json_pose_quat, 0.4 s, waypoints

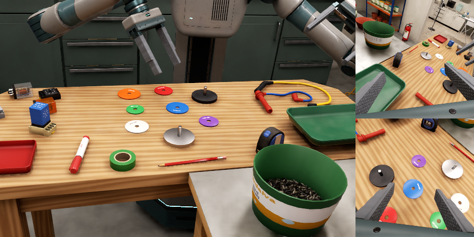R 539 -152 127, 34 50 -79, 83 -56 0, 88. L 554 300 227, 55 -74 -39, -60 -67 43, 128. Camera 1564 -153 555, -86 4 -51, 1 100 6
{"right": {"position": [0.539, -0.152, 0.127], "rotation": [0.151, -0.836, -0.445, -0.283], "gripper": 0.088}, "left": {"position": [0.554, 0.300, 0.227], "rotation": [0.359, 0.814, -0.184, 0.418], "gripper": 0.128}}

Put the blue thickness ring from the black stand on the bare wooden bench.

{"done": true}
